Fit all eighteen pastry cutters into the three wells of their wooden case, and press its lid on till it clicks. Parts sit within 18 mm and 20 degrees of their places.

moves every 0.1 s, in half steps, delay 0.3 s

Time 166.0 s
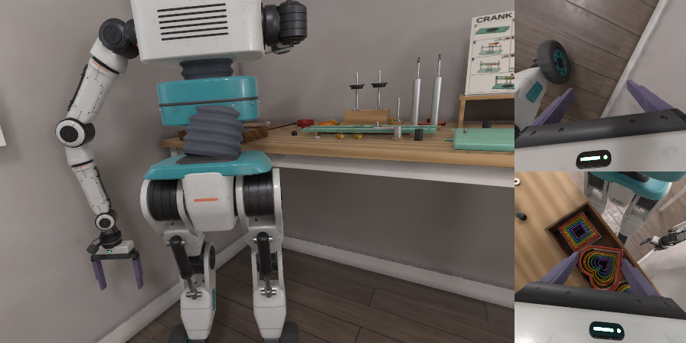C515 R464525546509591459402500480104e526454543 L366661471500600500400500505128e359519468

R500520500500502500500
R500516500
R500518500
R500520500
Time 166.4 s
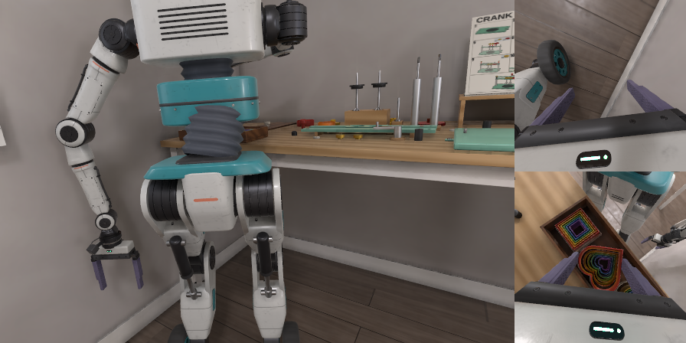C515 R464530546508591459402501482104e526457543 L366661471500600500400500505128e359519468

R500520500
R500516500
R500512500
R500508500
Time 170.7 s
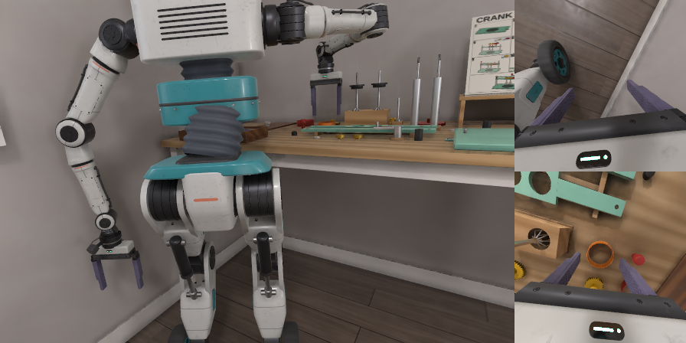C515 R574530570500600499410500544095e596453499 L366661471500600500400500505128e359519468

hold
hold
R500508500
R497516499
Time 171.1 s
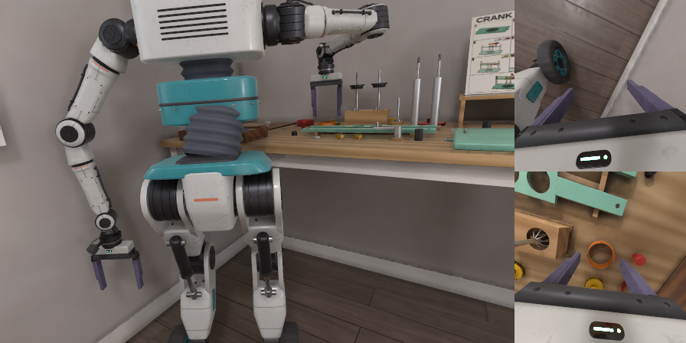C515 R574530570500600500410500544095e596453499 L366661471500600500400500505128e359519468

R497524499
R500528500
R500528500
R500526500
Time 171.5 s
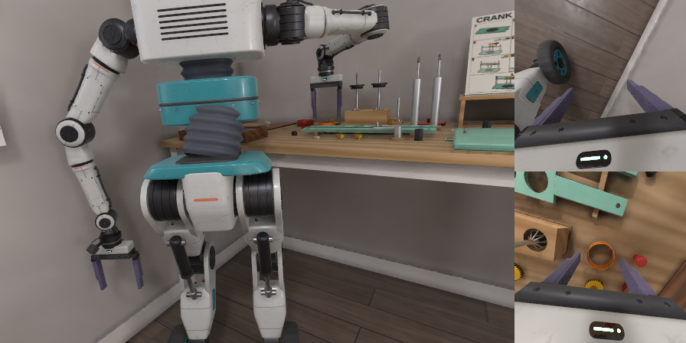C515 R574533570500600499410500544095e596454499 L366661471500600500400500505128e359519468

R500518500
R500512500
hold
R500502500
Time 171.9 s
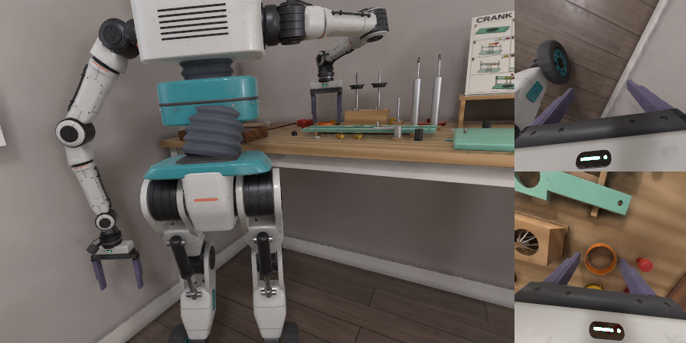C515 R574539570500600499410501544095e596455500 L366661471500600500400500505128e359519468

R500500500501500502476
hold
R500500500
hold
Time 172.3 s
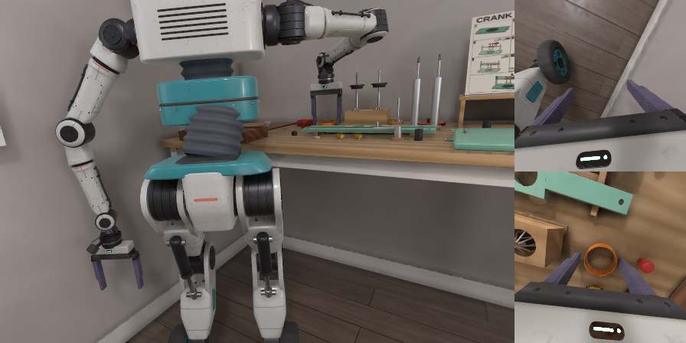C515 R574540570500600500410500544095e595456500 L366661471500600500400500505128e359519468

hold
hold
hold
R500502500499500498496
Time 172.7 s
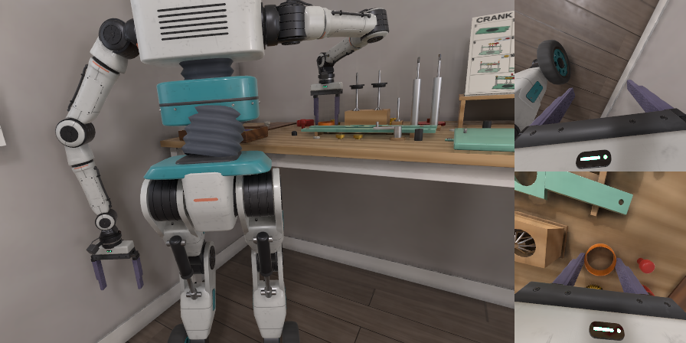C515 R574540570499600500410500544074e596456500 L366661471500600500400500505128e359519468

hold
hold
R500484500
R497462499
R487438499501496502500
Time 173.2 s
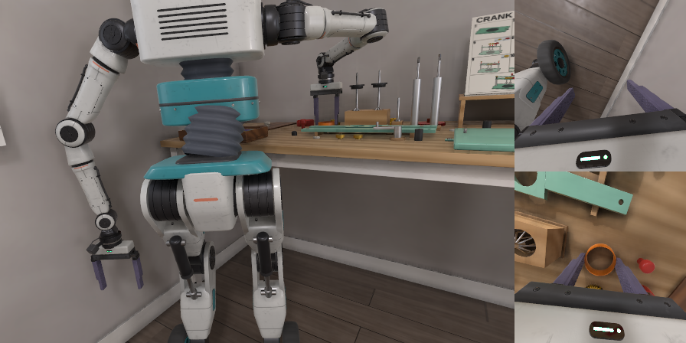C515 R574540570500600500410500544073e595456500 L366661471500600500400500505128e359519468

R471426499500492500500
R443432498500488500506e491472515
R417448498500484500500
R403470496500482500500
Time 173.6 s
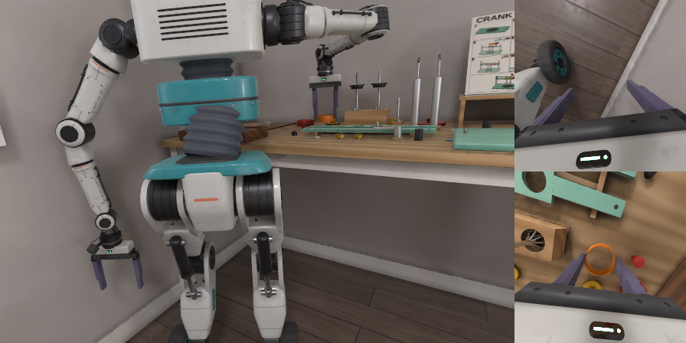C515 R572530570500600500409500542073e596454499 L366661471500600500400500505128e359519468

R396486496498480501500
R394494497498480501500
R392498496500480500500
R394500495501482502500e462488549
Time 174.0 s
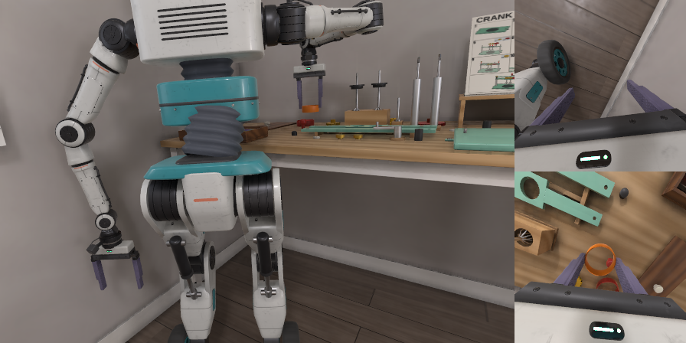C515 R553520569500600500405500530073e593449503 L366661471500600500400500505128e359519468

R394500497499482503500e455486552
R394500497499480503500
R394500497501480502500
R394500495501480502500
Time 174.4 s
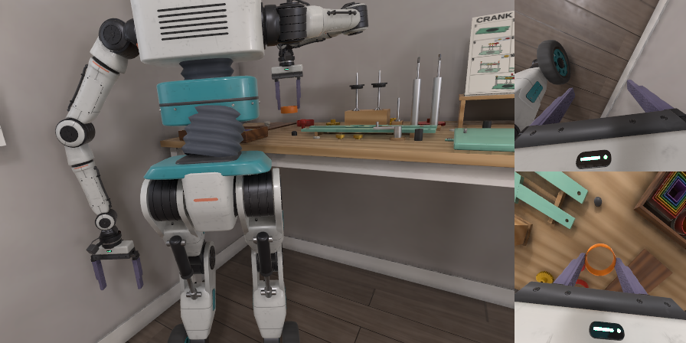C515 R530520568501600500401501516072e585447515 L366661471500600500400500505128e359519468

R394500495500480500500
R394500495500482500500
R394500497501482502500e423496544
R394500497501480502500e419496539
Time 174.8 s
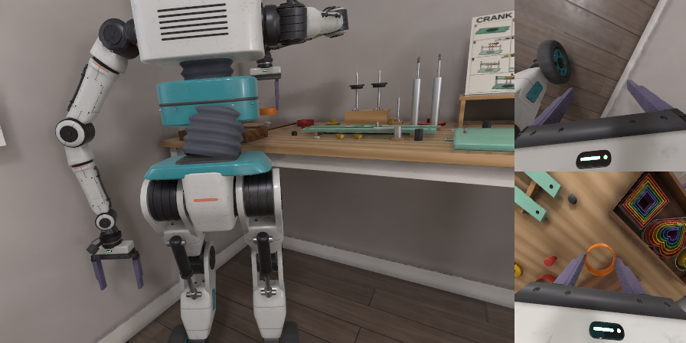C515 R507520567500600500400500501072e572446527 L366661471500600500400500505128e359519468

R394500497501480502500e416498533
R394500497501480502500e414502528
R394500497501480502500e405500523
R394500495501482502500e405502516
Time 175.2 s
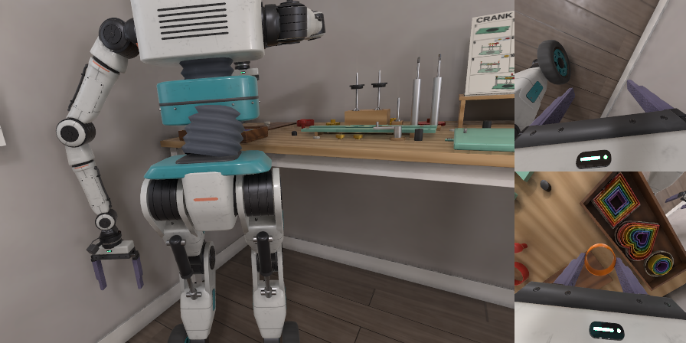C515 R486520566500600500401500488072e554445537 L366661471500600500400500505128e360519468

R396500494501482502500
R396502496503480501500
R402506498503482501500
R414514497501484502500
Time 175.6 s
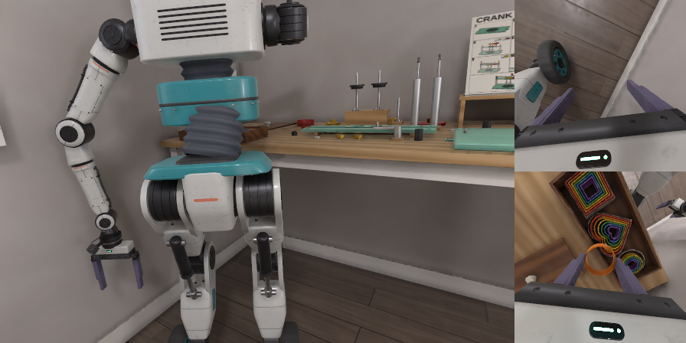C515 R460520565500600499404500472072e533446542 L365661471500600500400500505128e359519468

R430520499501488502500
R455524502503492501500
R477524501503494501500
R491518499
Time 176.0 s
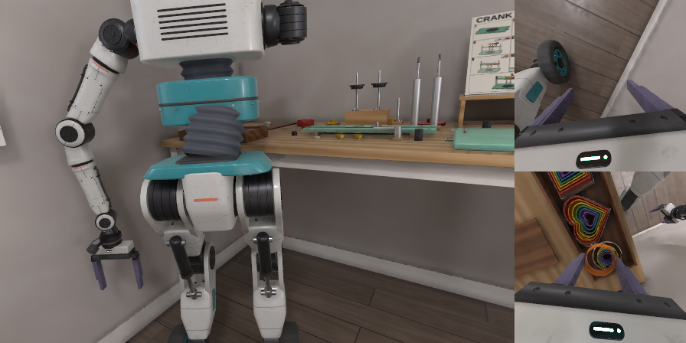C515 R439522564500600499409500459072e512448542 L366661471500600500400500505128e359519468

R498508501
R500502500
hold
hold
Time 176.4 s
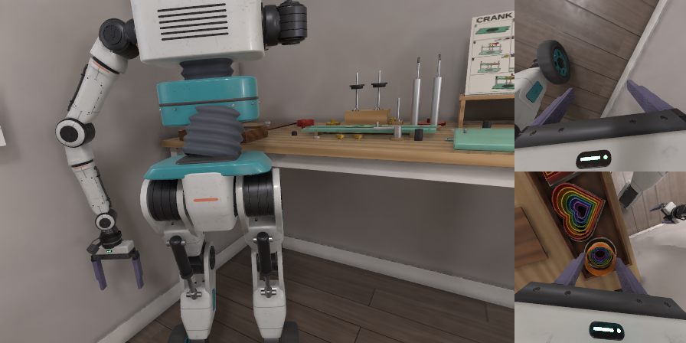C515 R435526564500600500410500456072e506451540 L366661471500600500400500505128e359519468

R500514500497500499500
R500526500
R500524500
R500518500
R502516499
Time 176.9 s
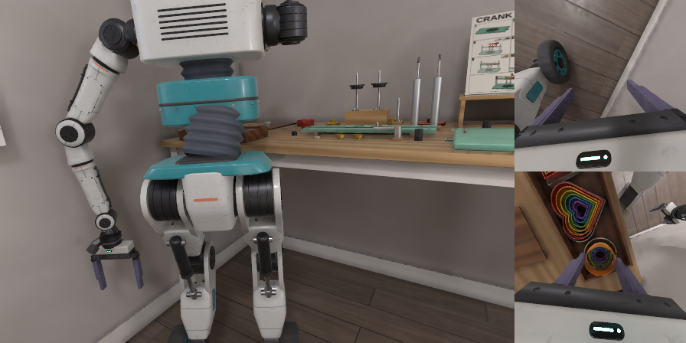C515 R435529564500600499410500456072e505452540 L366661471500600500400500505128e359519468

R502518499
R500520500
R498520501
R498516501
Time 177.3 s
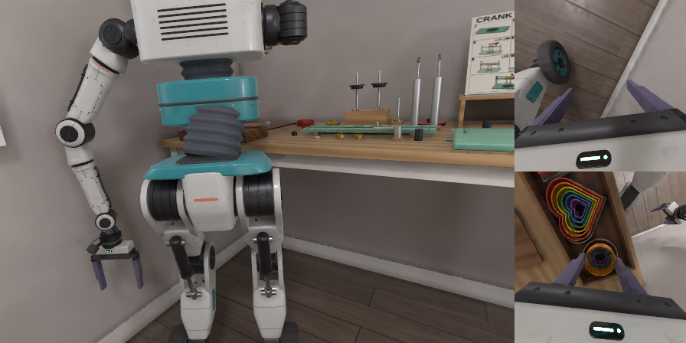C515 R435533564500600499410500456072e505455540 L366661471500600500400500505128e359519468

R500512500
R502508499
hold
hold
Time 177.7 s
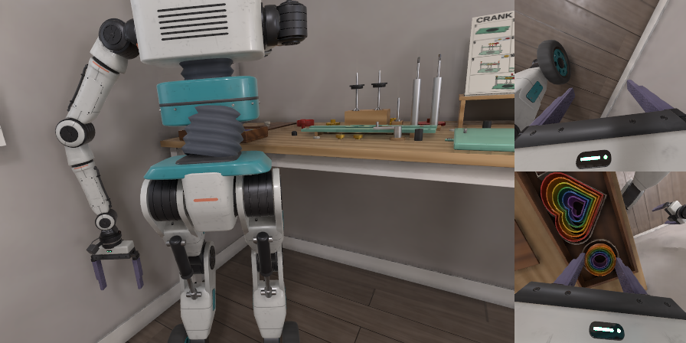C515 R434537564500600499410500456072e504457540 L366661471500600500400500505128e359519468

R500500500500500500511
hold
hold
hold
R500498500
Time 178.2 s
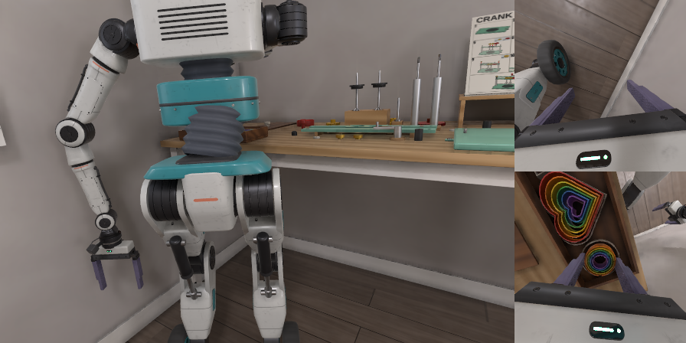C515 R435537564500600499410500456072e505458540 L366661471500600500400500505128e359519468

R500482500
R503464501498502501520
R520448507497516499500
R543440514497530499500
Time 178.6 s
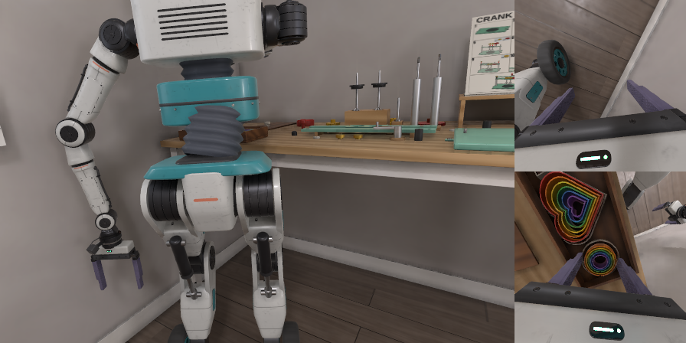C515 R435537564500600499410500456083e505458540 L366661471500600500400500505128e359519468

R569454525496544500500
R589476532495552498500
R598492532495556498500
R598498532494556500500
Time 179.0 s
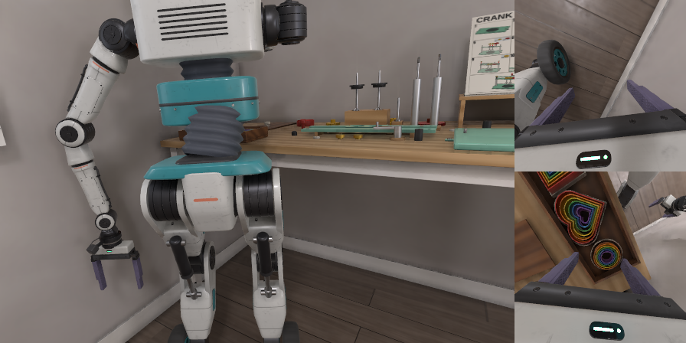C515 R441525566500600498404499471103e510452541 L366662471500600500400500505128e359519468

R599500534494556500500
R597502535494556500500
R596502533494556500500
R596500533494556500500e568496486
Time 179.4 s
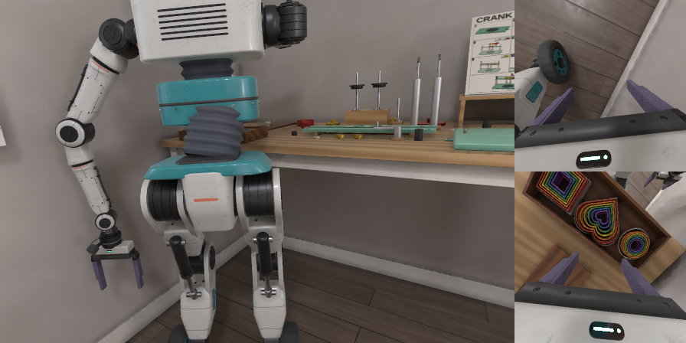C515 R463523574498600494401499513103e528450543 L366661471500600500400500505128e359519468

R597500535496556502500e567494483
R595500536496556502500
R597500535496556502500
R595498536497556503500
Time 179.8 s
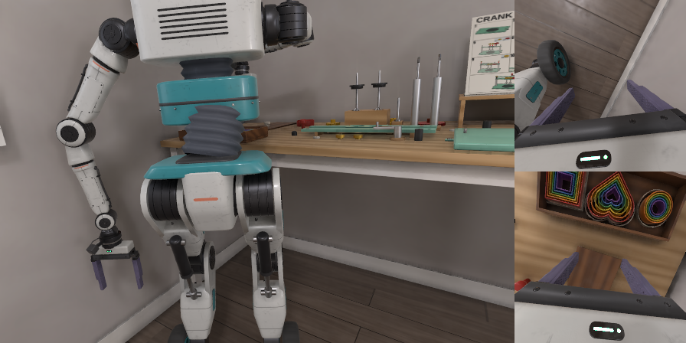C515 R484523581494599492416499554103e545450541 L366661471500600500400500505128e360519468

R595500536497554503500
R596500537497554503500
R596500537498556505500
R598500537500556504500
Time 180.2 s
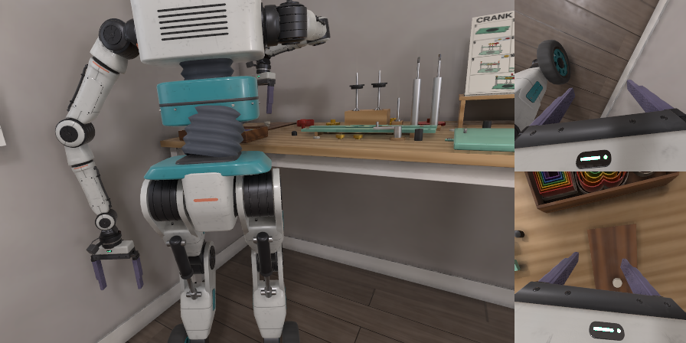C515 R505524589488599493446500584103e558450536 L366661471500600500400500505128e359519468

R598500537500556504500
R596500537500556504500
R594502538500556504500
R592504537502552504500
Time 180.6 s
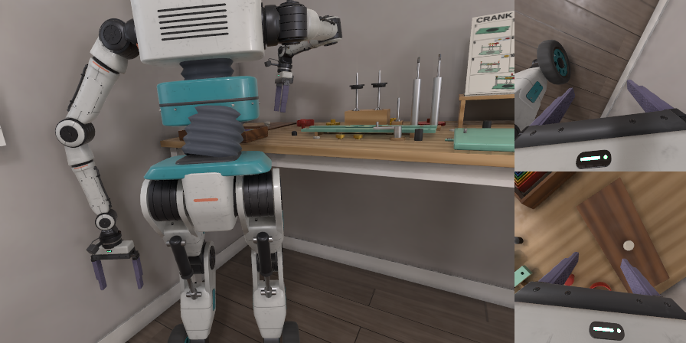C515 R524524596483598497481500598103e568452531 L366661471500600500400500505128e359519468

R580510531501546502500e509504492
R565516525501538502500e503502497
R543522519503526501500
R524522511502514499500
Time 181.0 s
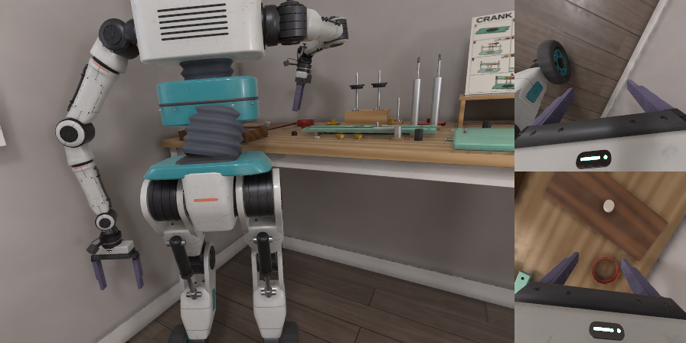C515 R547524605479598506528500596103e573454528 L366661471500600500400500505128e359519468

R510516504502506499500
R503508501
R500504500
hold
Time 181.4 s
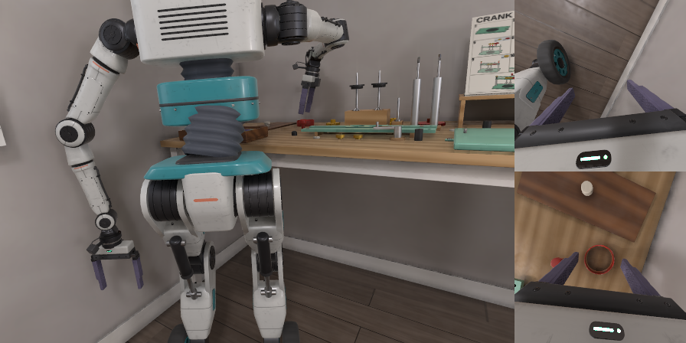C515 R556529609479597510544500590103e573455527 L366661471500600500400500505128e359519468

hold
hold
R497508499
R497518499497500499500
R499526498
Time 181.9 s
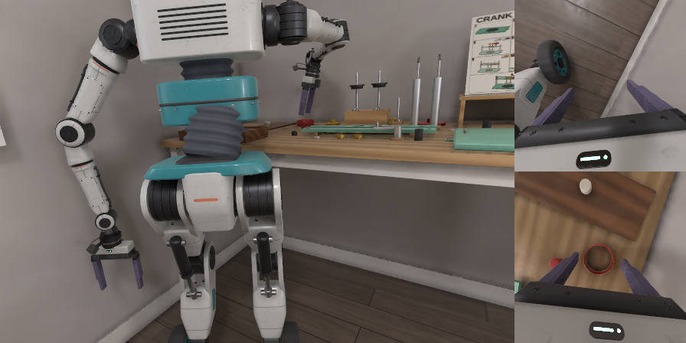C515 R556529609479597510544500590103e573456527 L366661471500600500400500505128e359519468

R500528500500500500500
R500528500
R500526500
R498520501
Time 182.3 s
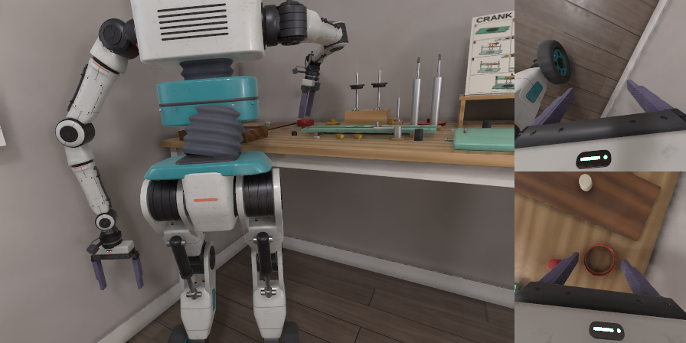C515 R555533609480598509544501590103e572457528 L366662471500600500400500505128e359519468

R500512500
R500506500
hold
R500500500
